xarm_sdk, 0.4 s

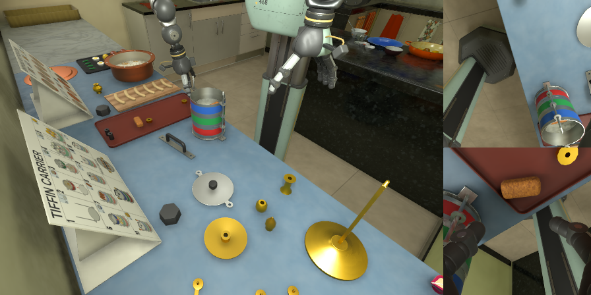R 361 -253 978, -14 15 -98, -75 -66 1, 65, tips 0 -42 145, 23 103 129, 0 41 146, -23 102 129. L 449 243 1182, -1 0 -100, 83 -56 0, 126, tips 0 86 139, 23 -84 140, 0 -84 140, -23 -84 140. Base. Camera 1028 399 1456, -61 -43 -67, -59 81 2
right.set_servo_cartesian([360.9, -252.6, 978.5, 179.5, 12.1, -49.0])
right.set_gripper_position(439)
right.move_thumb(0.0, -42.2, 144.7)
right.move_index(23.0, 102.8, 129.0)
right.move_middle(0.0, 40.6, 146.5)
right.move_ring(-23.0, 102.2, 129.2)
left.set_servo_cartesian([448.6, 242.8, 1181.7, -179.8, 0.3, 56.2])
left.set_gripper_position(850)
left.move_thumb(0.0, 85.5, 138.7)
left.move_index(23.0, -83.9, 140.4)
left.move_middle(0.0, -83.7, 140.3)
left.move_ring(-23.0, -84.4, 140.2)
base.move(0.0, 0.0, 0.0)

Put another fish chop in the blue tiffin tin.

right.set_servo_cartesian([355.5, -255.3, 936.2, 179.5, 12.1, -45.5])
right.move_thumb(0.0, -42.4, 144.7)
right.move_index(23.0, 103.0, 128.4)
right.move_middle(0.0, 40.2, 146.5)
right.move_ring(-23.0, 102.5, 129.0)
left.set_servo_cartesian([448.9, 243.0, 1181.6, -179.9, 0.3, 56.2])
left.move_thumb(0.0, 85.7, 138.1)
left.move_index(23.0, -84.7, 140.3)
left.move_middle(0.0, -83.8, 140.3)
left.move_ring(-23.0, -84.5, 140.1)
base.move(0.1, 0.0, 0.0)
